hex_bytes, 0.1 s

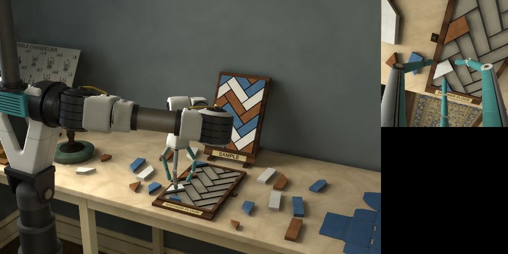R -45 869 1572, -1 100 0, 79 1 -62, 65, tips 0 -39 199, 33 19 199, -34 20 199. Base. Camera 916, 0 38 92, 100 0 0

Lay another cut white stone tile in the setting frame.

7B96DC7FE8007F87579F9800800800800800800800800800800800800
